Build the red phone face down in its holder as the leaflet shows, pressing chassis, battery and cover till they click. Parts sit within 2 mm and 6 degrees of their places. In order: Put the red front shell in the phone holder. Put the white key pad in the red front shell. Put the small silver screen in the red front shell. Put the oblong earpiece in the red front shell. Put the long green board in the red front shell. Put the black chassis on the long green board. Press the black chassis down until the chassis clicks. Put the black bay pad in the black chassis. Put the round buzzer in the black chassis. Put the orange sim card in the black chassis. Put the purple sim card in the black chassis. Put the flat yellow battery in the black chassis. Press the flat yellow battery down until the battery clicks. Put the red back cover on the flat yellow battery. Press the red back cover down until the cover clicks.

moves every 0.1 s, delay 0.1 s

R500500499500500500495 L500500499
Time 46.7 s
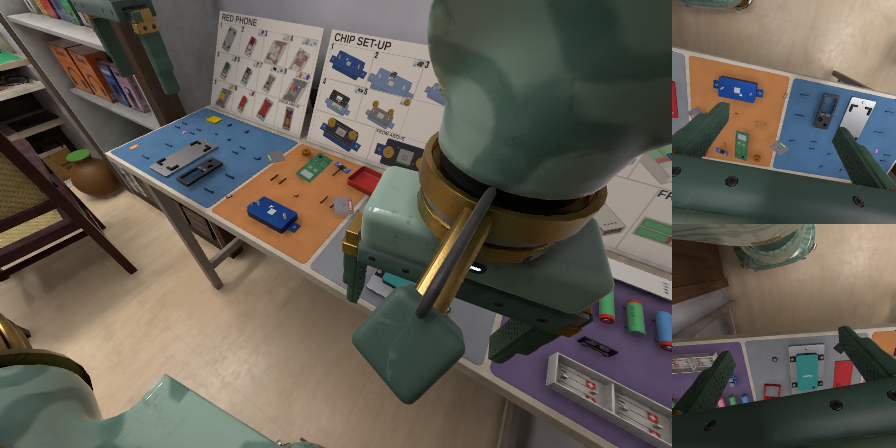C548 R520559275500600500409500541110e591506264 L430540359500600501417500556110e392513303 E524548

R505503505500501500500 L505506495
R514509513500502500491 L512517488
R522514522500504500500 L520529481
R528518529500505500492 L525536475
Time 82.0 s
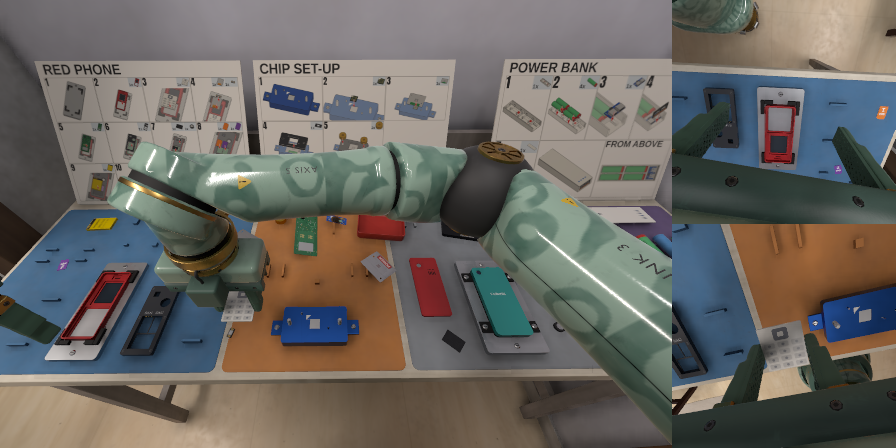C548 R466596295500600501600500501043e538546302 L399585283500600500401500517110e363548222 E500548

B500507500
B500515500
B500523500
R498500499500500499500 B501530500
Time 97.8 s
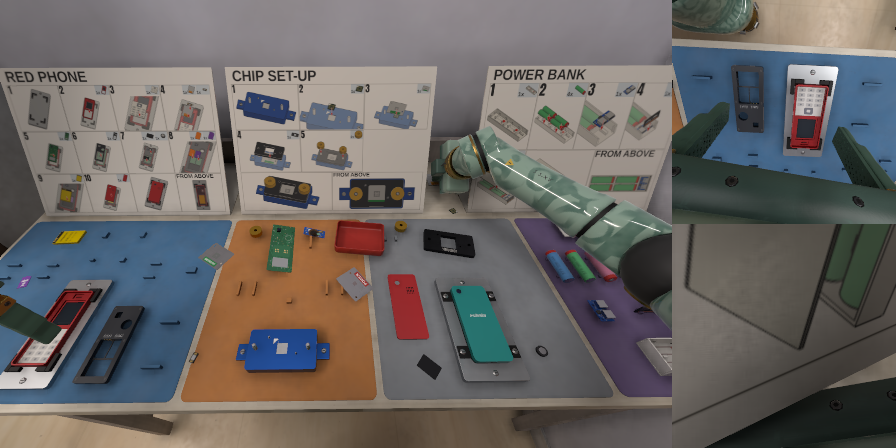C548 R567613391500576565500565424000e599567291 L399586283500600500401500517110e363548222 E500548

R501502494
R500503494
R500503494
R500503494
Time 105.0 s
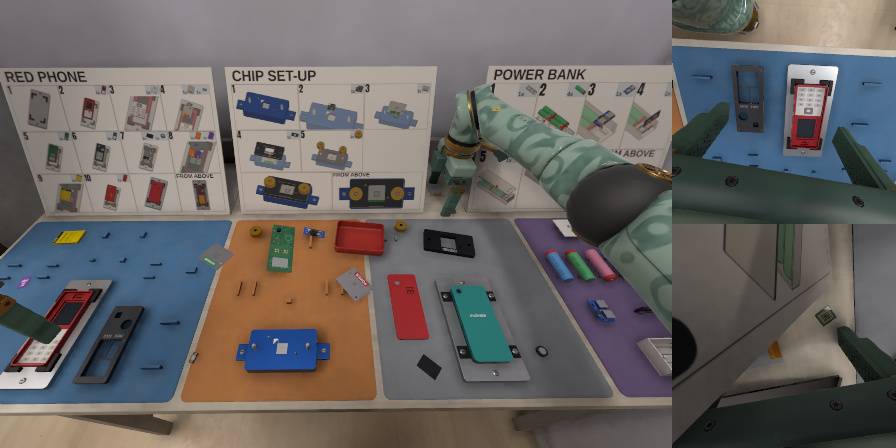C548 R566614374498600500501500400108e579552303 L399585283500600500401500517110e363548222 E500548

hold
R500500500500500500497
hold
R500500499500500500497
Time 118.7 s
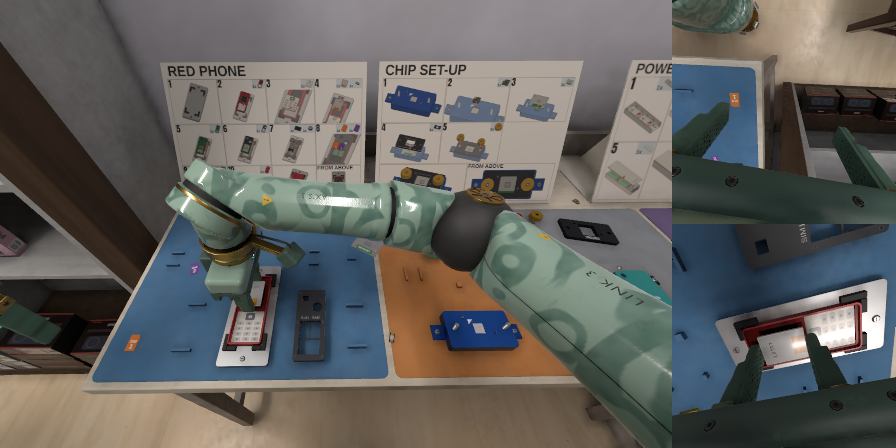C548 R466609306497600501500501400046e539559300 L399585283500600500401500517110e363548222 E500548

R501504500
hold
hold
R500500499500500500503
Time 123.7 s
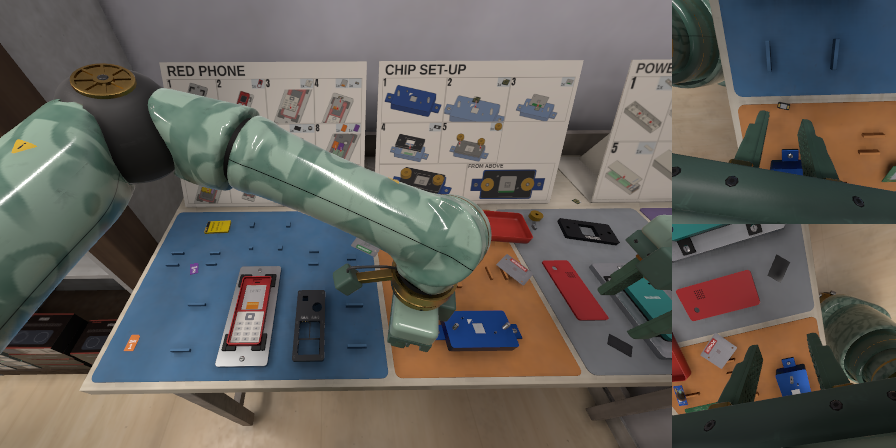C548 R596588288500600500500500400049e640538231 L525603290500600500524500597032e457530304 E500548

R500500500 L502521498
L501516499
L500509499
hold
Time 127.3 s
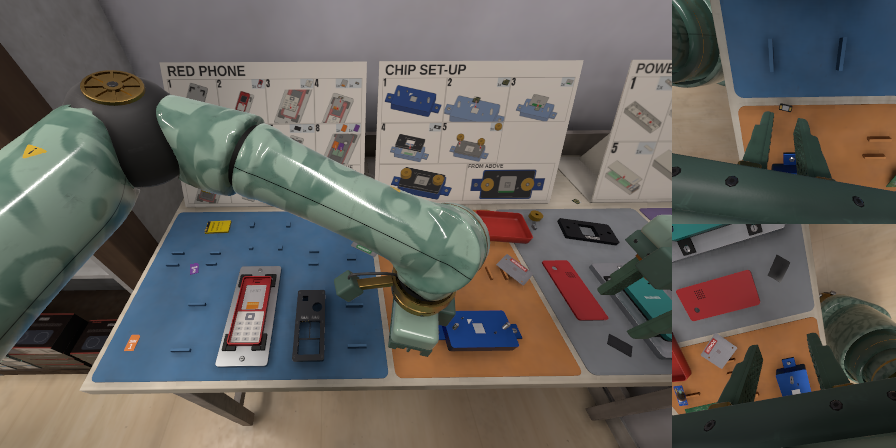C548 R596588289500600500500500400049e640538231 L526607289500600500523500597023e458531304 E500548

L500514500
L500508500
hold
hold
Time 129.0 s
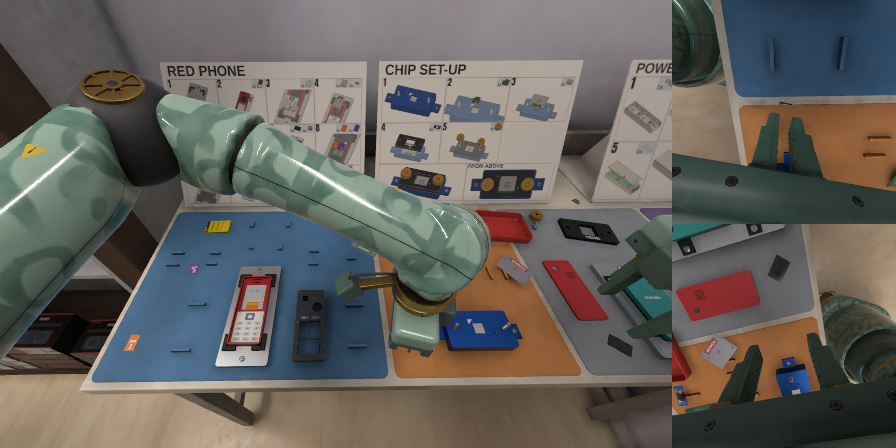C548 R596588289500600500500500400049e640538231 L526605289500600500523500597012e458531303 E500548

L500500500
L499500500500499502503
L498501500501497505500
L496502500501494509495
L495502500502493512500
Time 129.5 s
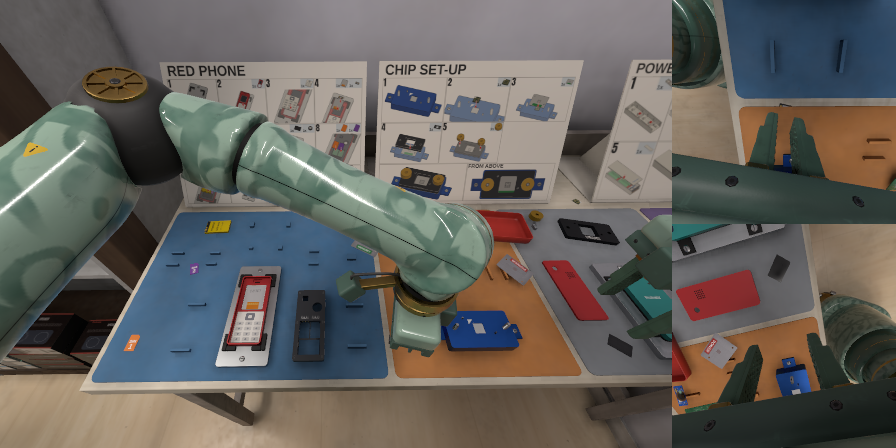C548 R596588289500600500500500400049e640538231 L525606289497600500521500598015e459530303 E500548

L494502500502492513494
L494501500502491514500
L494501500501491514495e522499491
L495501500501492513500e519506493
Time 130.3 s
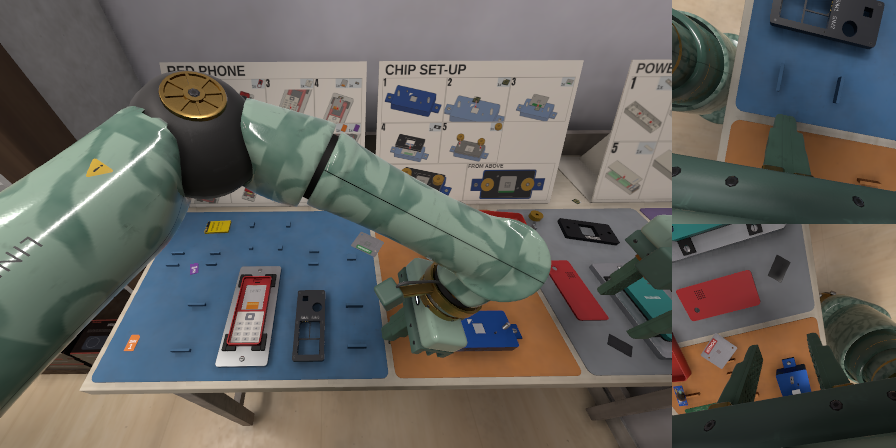C548 R596588289500600500500500400049e640538231 L521607289463593499500501600000e475529297 E500548

L499507499
hold
hold
L500500499
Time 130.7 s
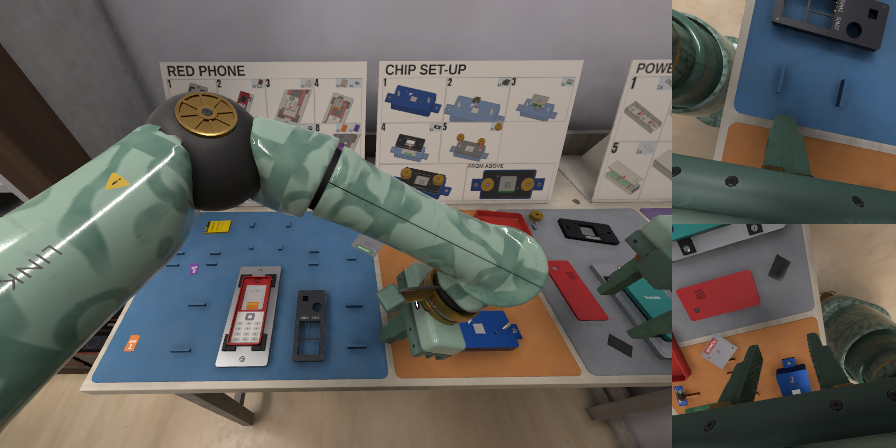C548 R596588289500600500500500400049e640538231 L521610289461592499498500600000e476532297 E500548

hold
hold
hold
L500501500
L500504500
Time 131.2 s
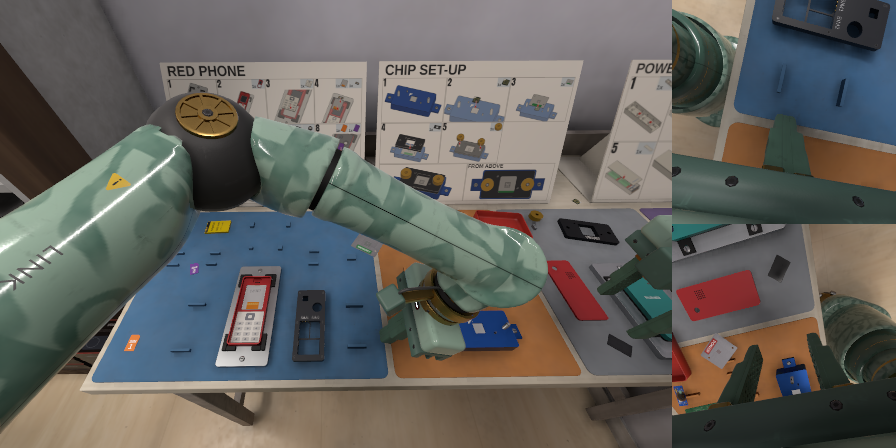C548 R596588289500600500500500400049e640538231 L521610289461592499498500600000e476532297 E500548

L500505499
L500505499
L499505499
L499505499
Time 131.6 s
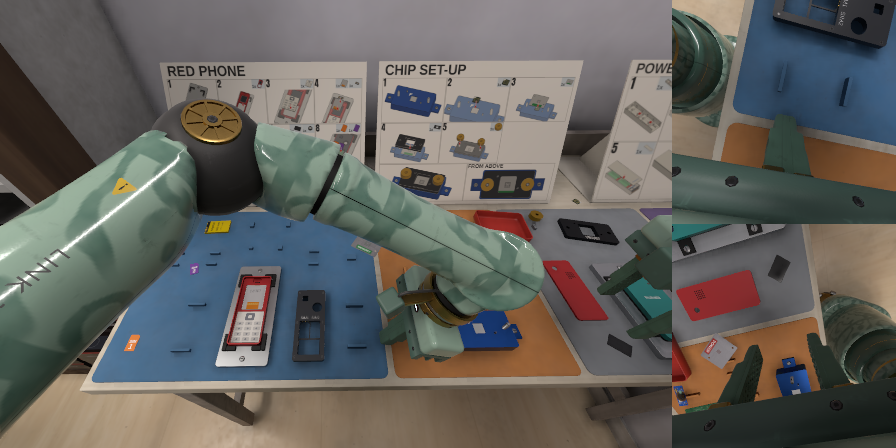C548 R596588289500600500500500400049e640538231 L521611289461592499498500600000e476534297 E500548

hold
L500504499
L500503500
hold
L499502500
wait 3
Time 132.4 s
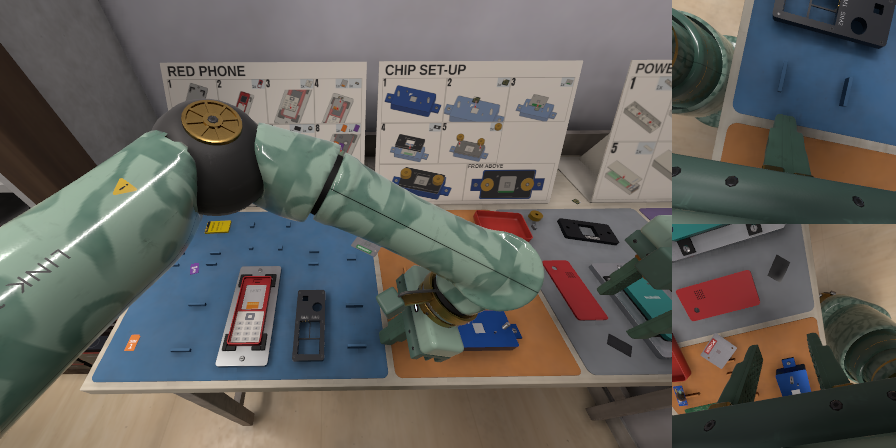C548 R596588289500600500500500400049e640538231 L521611289461592499498500600000e476533297 E500548

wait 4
L499503499
hold
hold
L498502498
hold
hold
L498503498
hold
L497503497
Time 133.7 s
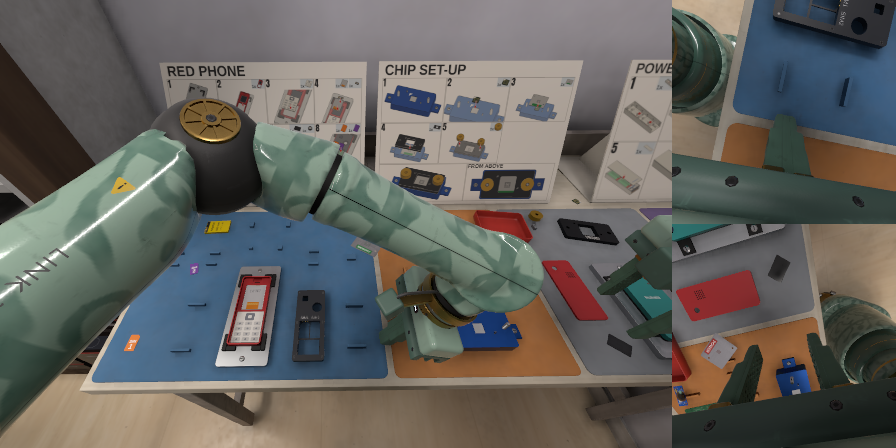C548 R596588289500600500500500400049e640538231 L521612289461592500498499600000e476533297 E500548

hold
L497502497
hold
L497503497
hold
L497503497
hold
L496503497
hold
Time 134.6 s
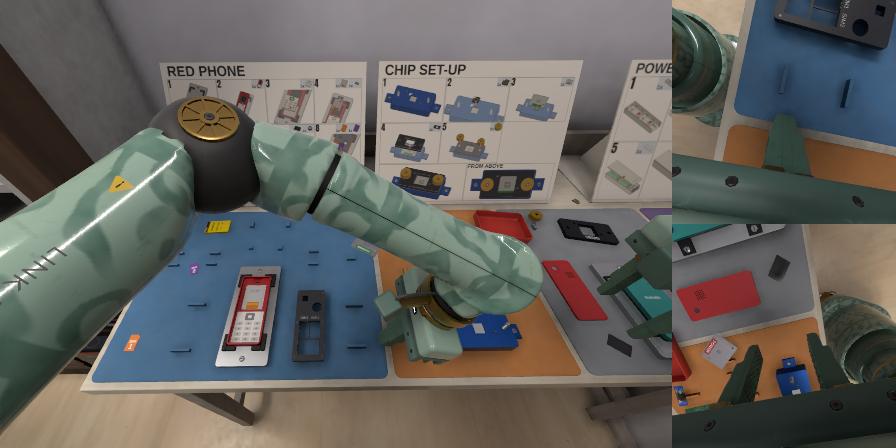C548 R596588289500600500500500400049e640538231 L521611288462592500499499600000e475533297 E500548

L496503497
hold
L496503497
hold
hold
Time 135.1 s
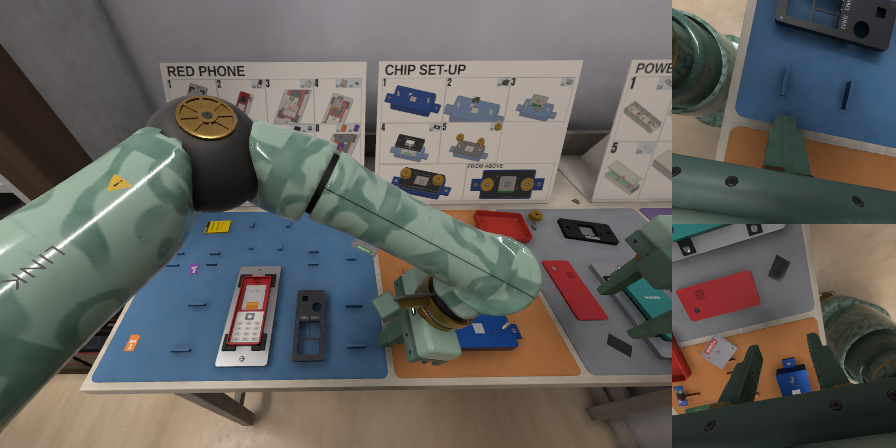C548 R596588289500600500500500400049e640538231 L520611288462592500499499600000e475533298 E500548

hold
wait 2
L499499499
L499498499500500500510e499503501
L500496500500500500507e497506502
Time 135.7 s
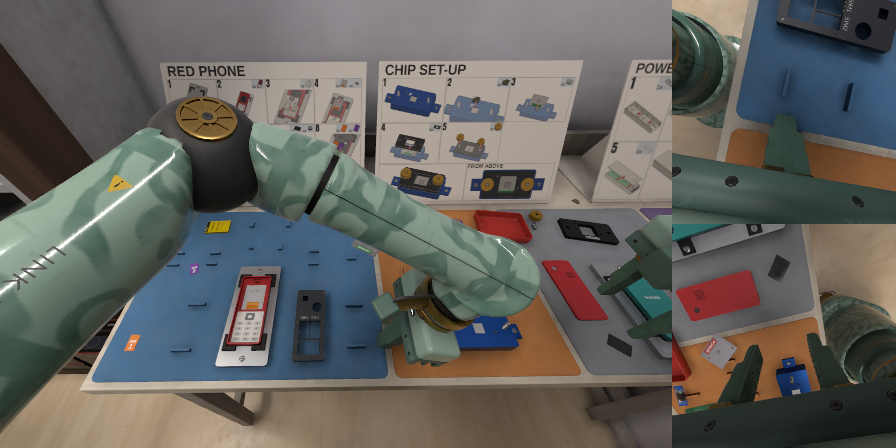C548 R596588289500600500500500400049e640538231 L520612288461592500499500600000e475533298 E500548

L500495501500500500521e497505502
L501493502e498501501
L501493502
hold
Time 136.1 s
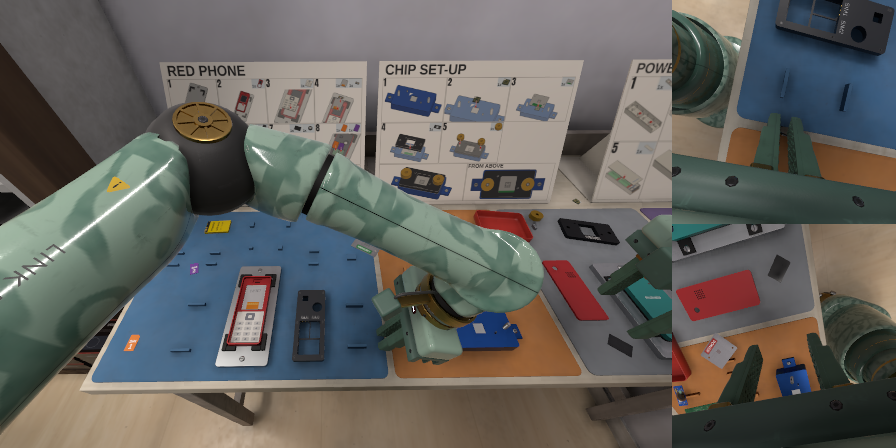C548 R596588289500600500500500400049e640538231 L520610288461592499498500600010e474534298 E500548

hold
hold
hold
hold
L501500503500500500507
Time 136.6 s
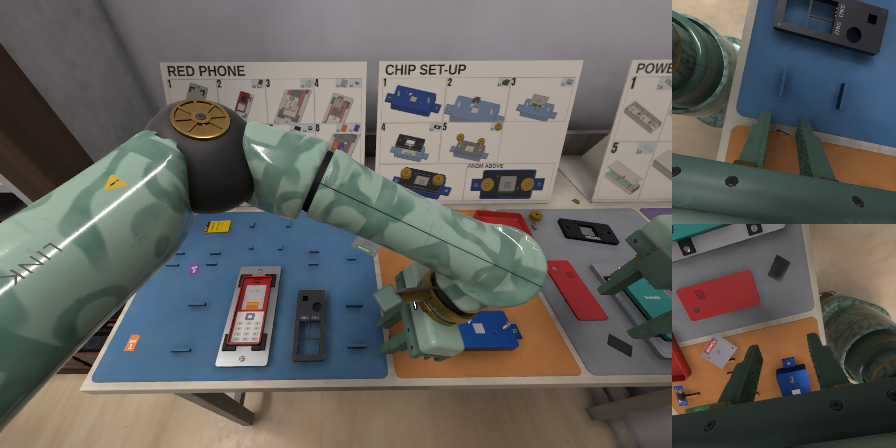C548 R596588289500600500500500400049e640538231 L520609288461592500499500600027e474534298 E500548

L501502507500500500513
L501503508
L501503507
L501503503
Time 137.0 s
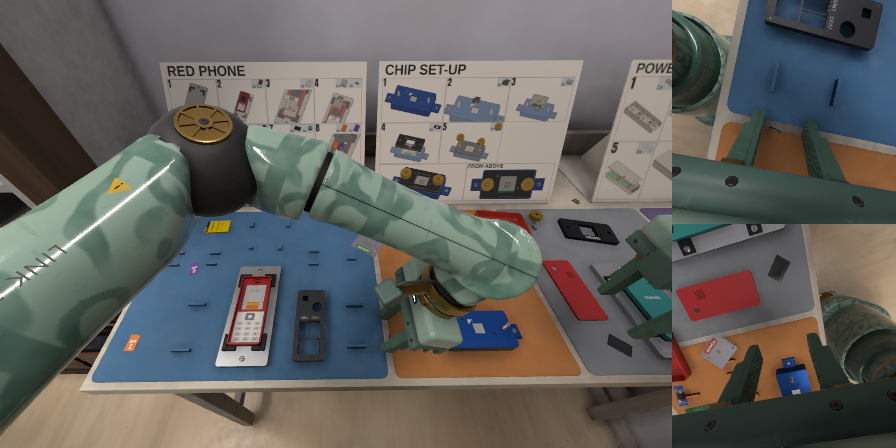C548 R596588289500600500500500400049e640538231 L521610291461592499498500600040e474535298 E500548

L501503501
L500502500
L499502500
L499503500
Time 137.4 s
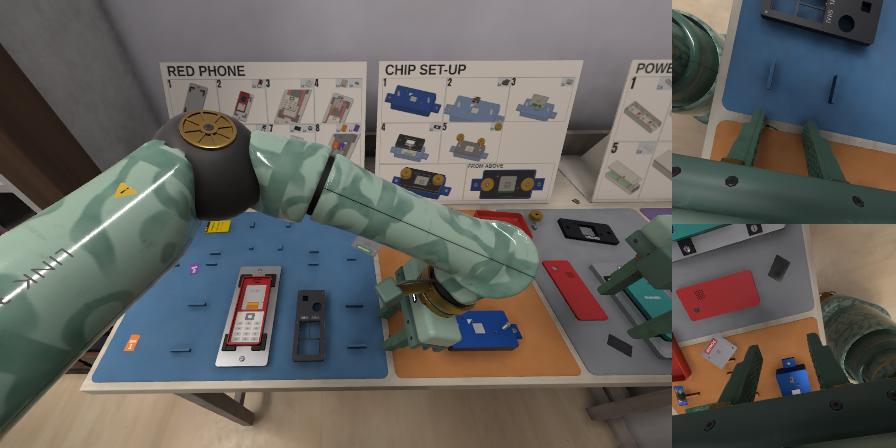C548 R596588289500600500500500400049e640538231 L521611292461592500499500600040e474536298 E500548

hold
L500501499
hold
hold
hold
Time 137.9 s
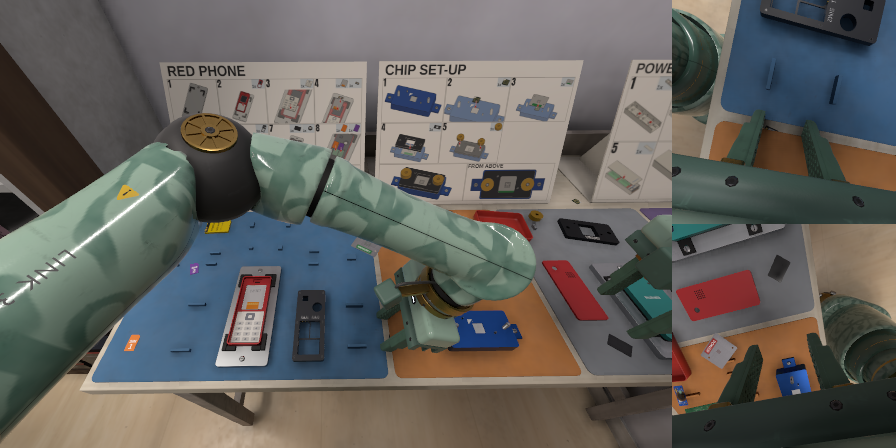C548 R596588289500600500500500400049e640538231 L521612292461592499499500600040e474537298 E500548

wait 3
L500501500
hold
L500502500
L501503501
hold
L501502501
hold
L501502502
hold
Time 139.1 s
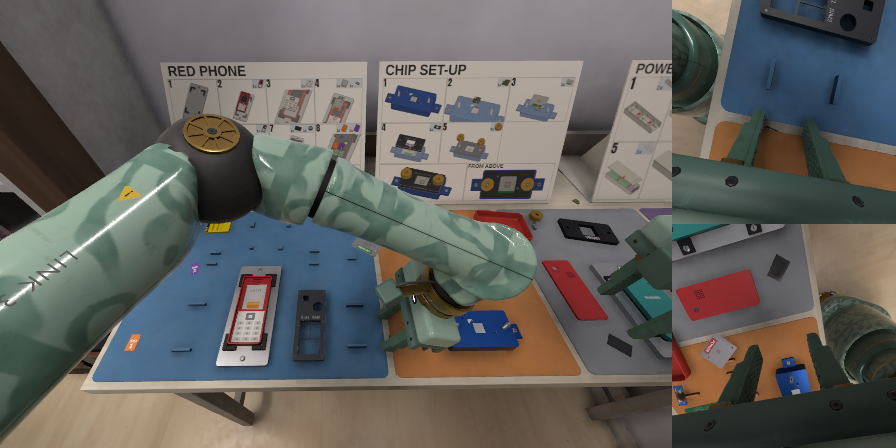C548 R596588289500600500500500400049e640538231 L521612292461592499499500600040e475537298 E500548

L501502503
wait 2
L500502503
hold
L500502504
hold
L500502504
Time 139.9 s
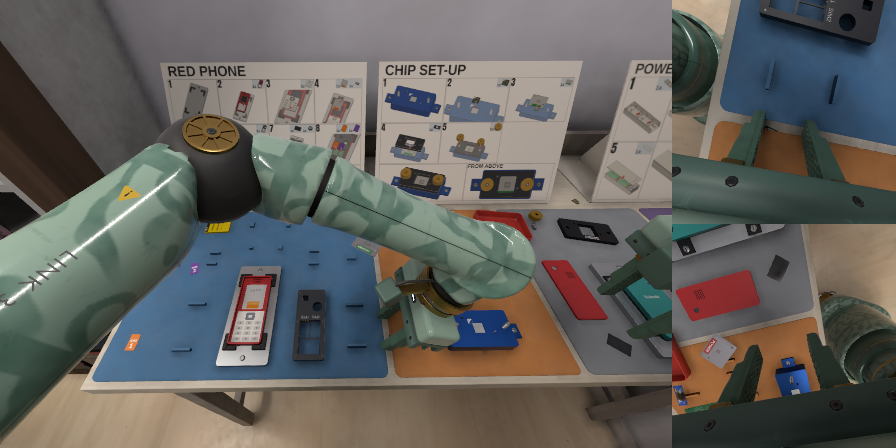C548 R596588289500600500500500400049e640538231 L521612293461592499499500600040e475537299 E500548

hold
L500502504
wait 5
L500502504502500500500
L500503505503500500500
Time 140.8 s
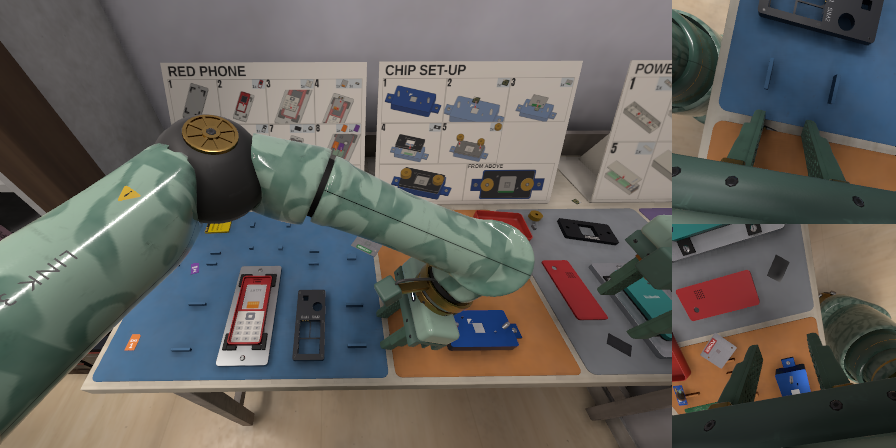C548 R596588289500600500500500400049e640538231 L521612293461592499498500600040e474537299 E500548

L500503505504500500500
L500503505
hold
hold
L499503506
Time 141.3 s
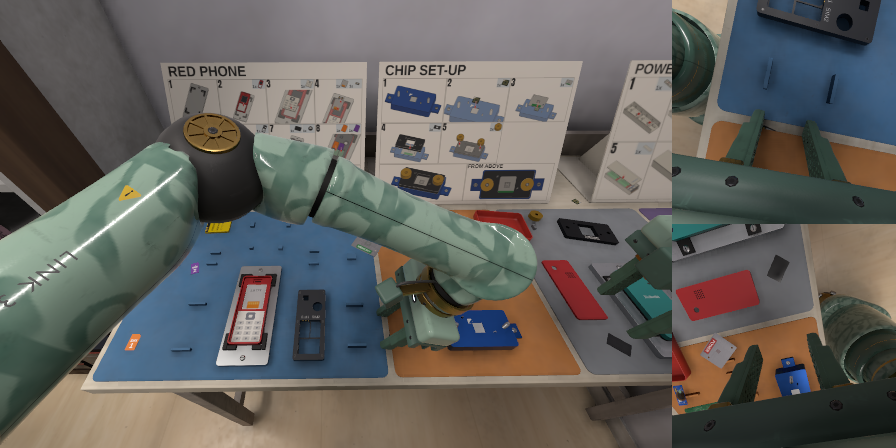C548 R596588289500600500500500400049e640538231 L521612293461592501499498600041e475537298 E500548

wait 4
L499503507
hold
hold
hold
L499504507
hold
hold
L499503507
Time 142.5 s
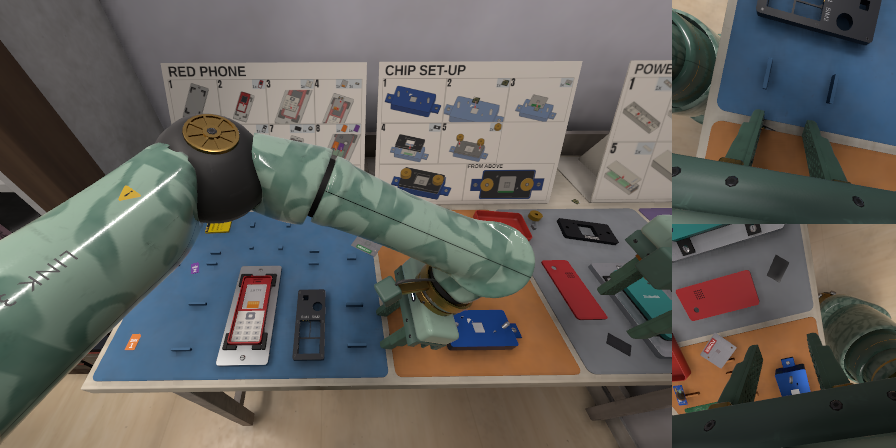C548 R596588289500600500500500400049e640538231 L521612293461592500499499600042e475537299 E500548

L499502507
L499502508
L498502508504500500500
hold
L499501509
hold
L499502509504500500500
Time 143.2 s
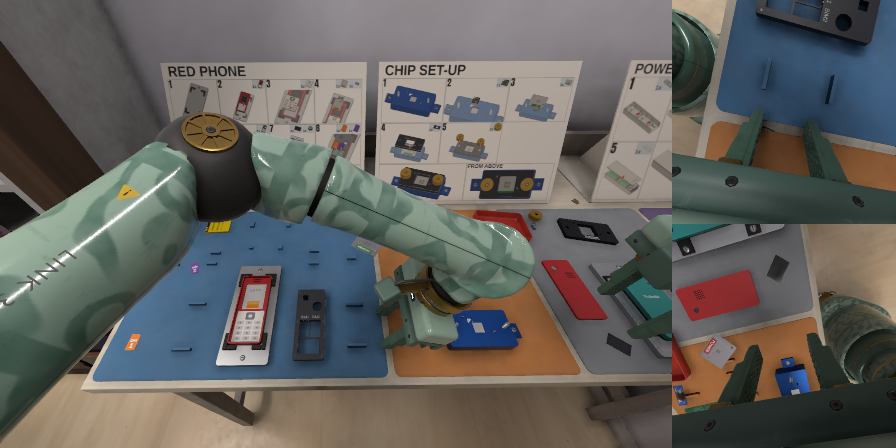C548 R596588289500600500500500400049e640538231 L521612293461592501499499600043e474537299 E500548

hold
hold
L499501510504500499500
hold
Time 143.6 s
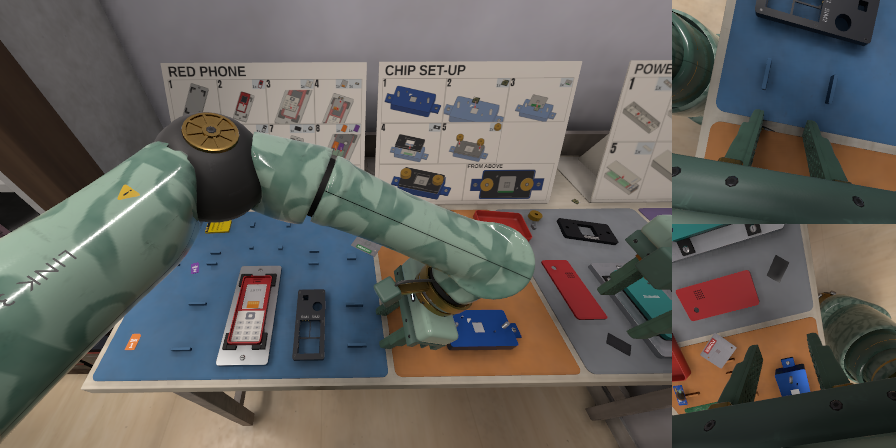C548 R596588289500600500500500400049e640538231 L521612293461592501499498600043e475537299 E500548

L498502510
L498502511504499500500
hold
L499501511505500501500
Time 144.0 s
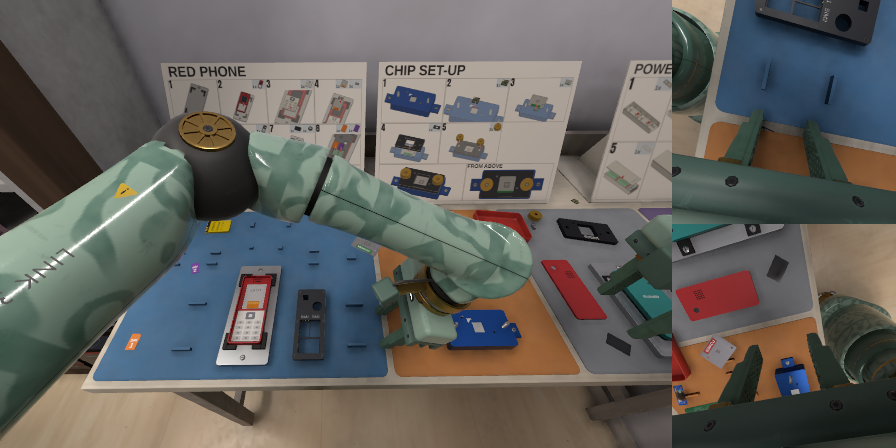C548 R596588289500600501500501400049e640538232 L521612294462592501499498600043e474537299 E500548

hold
L499502511
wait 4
L499501512
hold
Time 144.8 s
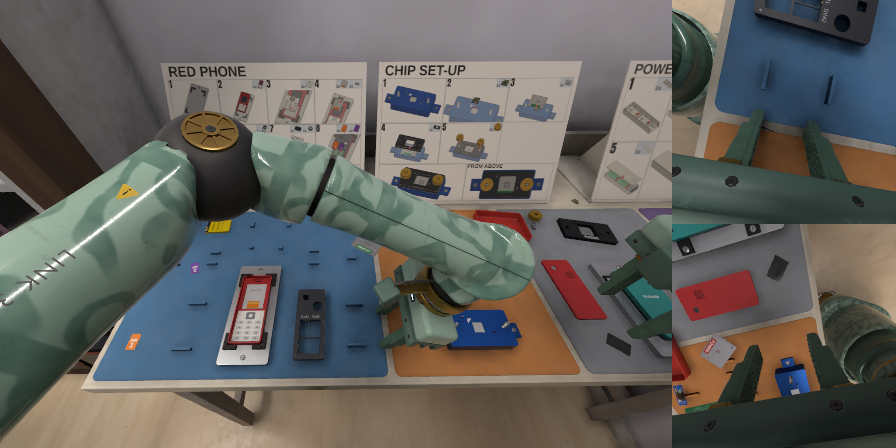C548 R596588289500600500500500400049e640538232 L521612294461592502499497600043e475536299 E500548

hold
L499502512505499499507
hold
hold
L499501513
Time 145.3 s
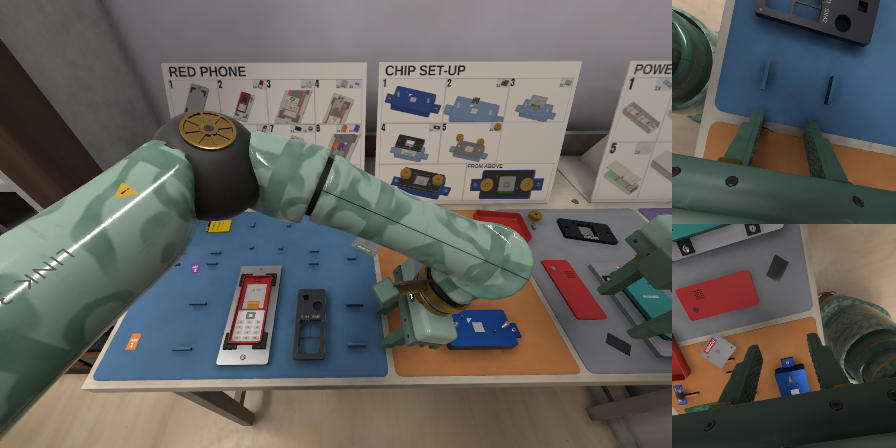C548 R596588289500600501500501400049e640538232 L521612294461592502499497600043e474536299 E500548

hold
L499502513505500500500
hold
L499501513
hold
L499502514
hold
L499501514
hold
hold
L499502514
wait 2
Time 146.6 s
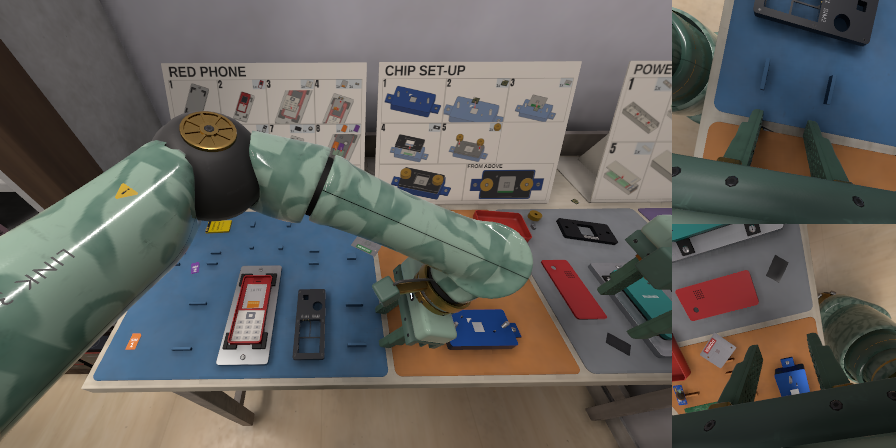C548 R596588289500600501500501400049e640538232 L521612294461592502499497600044e474536299 E500548

hold
L499502514506499500500
L499501514
hold
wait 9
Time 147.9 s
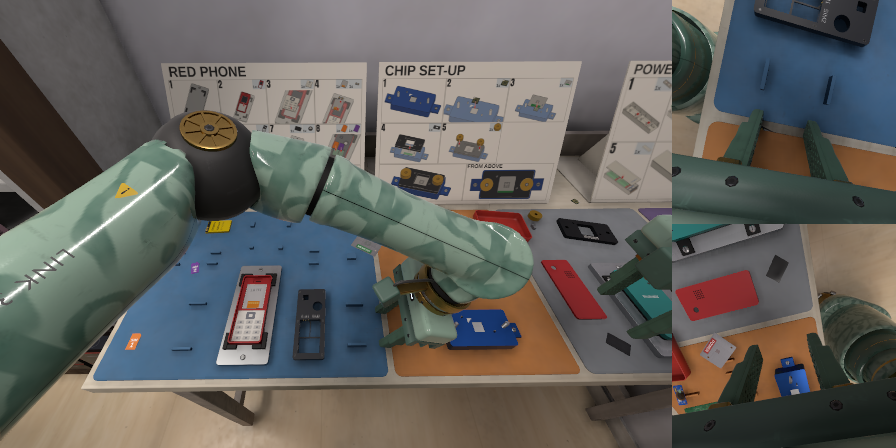C548 R596588289500600501500501400049e640538232 L521612294461592502498497600044e474536299 E500548

hold
hold
hold
hold
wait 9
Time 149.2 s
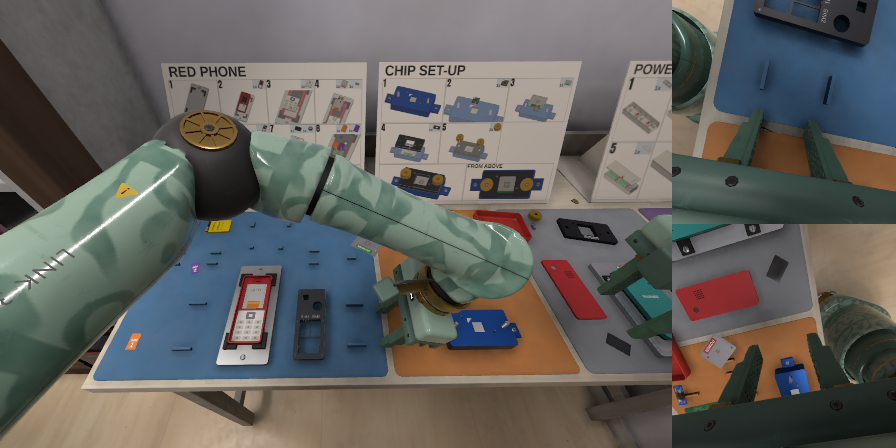C548 R596588289500600501500501400049e640538232 L521612294461592502498497600044e474536299 E500548

hold
hold
hold
hold
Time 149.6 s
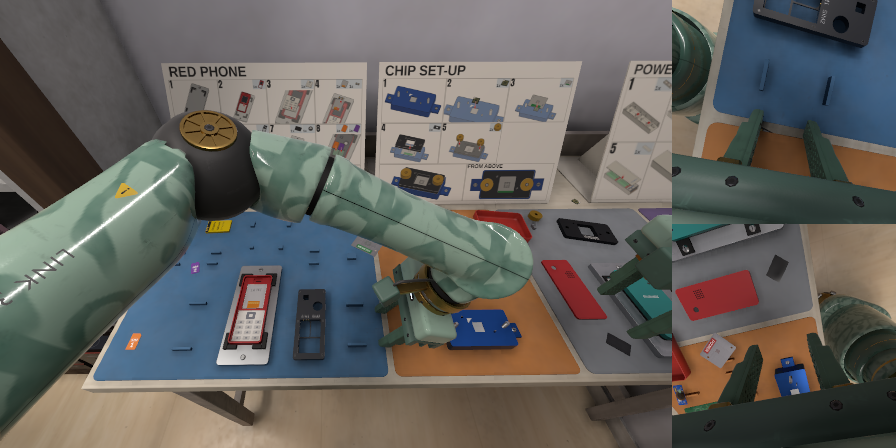C548 R596588289500600501500501400049e640538232 L521612294461592503499497600044e474536299 E500548

L500502512
L500502510
L500502509
L500502507
L501501505
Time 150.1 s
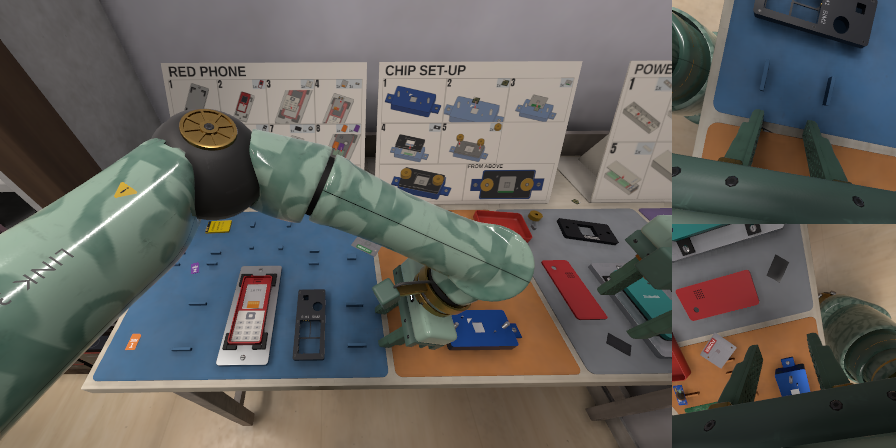C548 R596588289500600500500500400049e640538231 L520612294461592503498496600043e474536299 E500548

L501501504
L500500502
L500499501
L500497501
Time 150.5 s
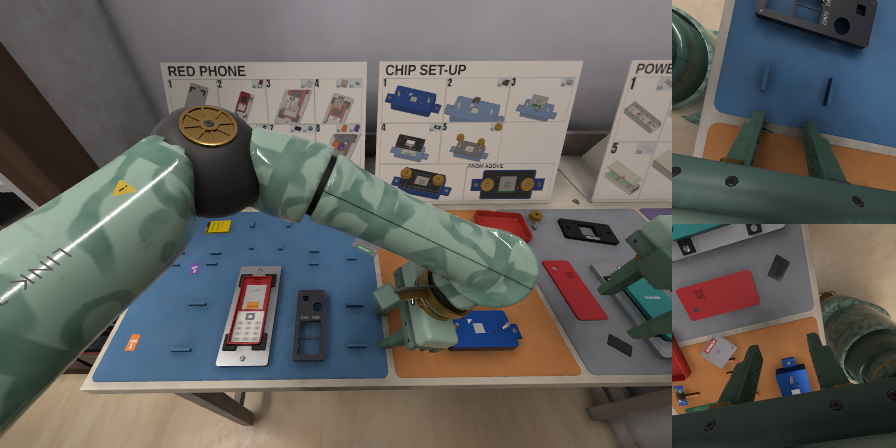C548 R596588289500600500500500400049e640538231 L520611293461592505498493600041e475535298 E500548

L501496501
L500496501
L500497500
hold
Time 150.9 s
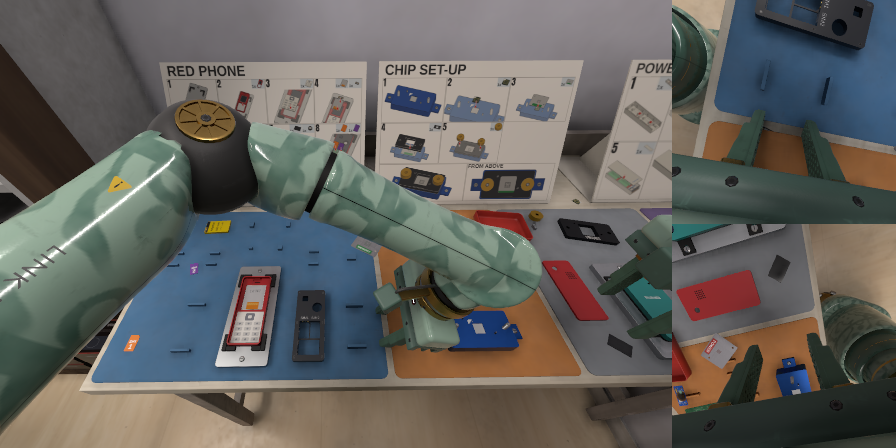C548 R596588289500600500500500400049e640538231 L520610293461592506498492600040e475534298 E500548

L500499499
L500499499
hold
L500500499500500500479
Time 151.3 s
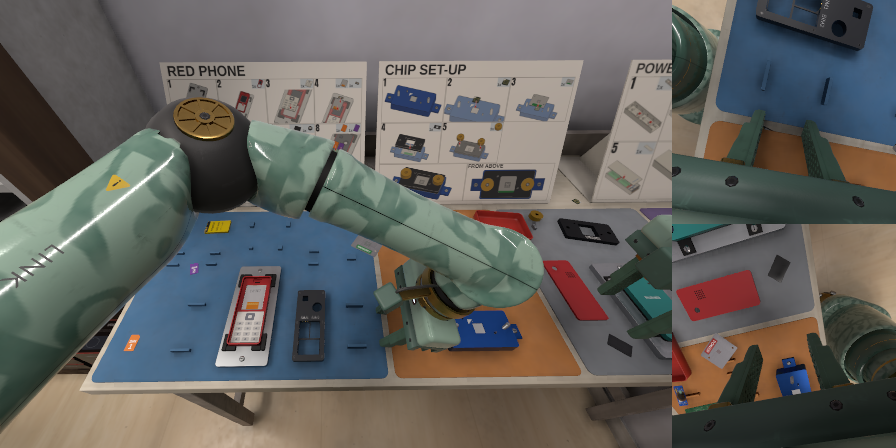C548 R596588289500600500500500400049e640538231 L521610293461592506498492600040e475533298 E500548

L500500496498501500500
L500500492495501500468
L500500490494500500500
L500500491495500500500
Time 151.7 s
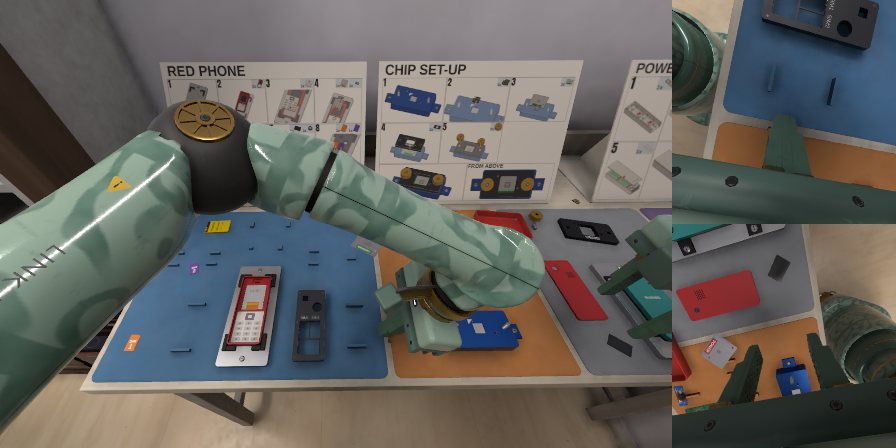C548 R596588289500600500500500400049e640538231 L521610291461592503499497600000e475534298 E500548

L500500494
hold
hold
L500500500
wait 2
L500501500
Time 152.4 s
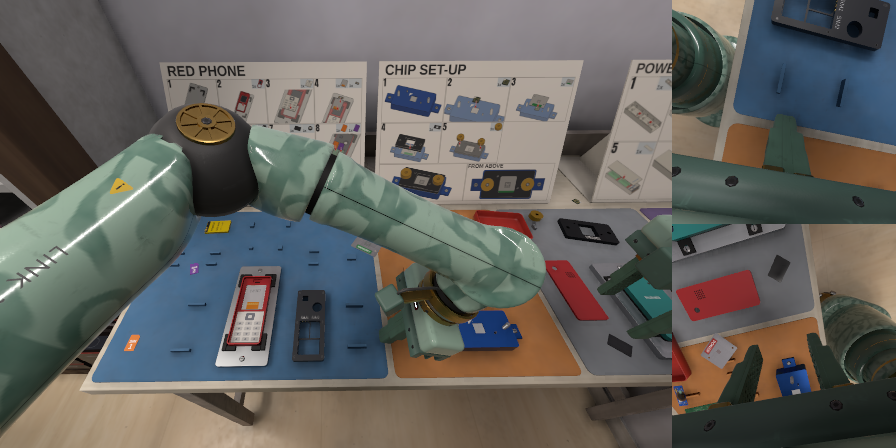C548 R596588289500600500500500400049e640538231 L521610289461592500499500600000e474535298 E500548

hold
L500501499
L500502499
hold
